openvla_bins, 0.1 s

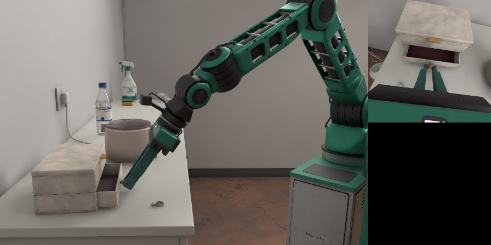R -136 147 809, -57 81 11, -12 -22 97, 17. Camera 349, 0 -98 -22

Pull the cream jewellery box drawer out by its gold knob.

132 128 128 128 128 128 0
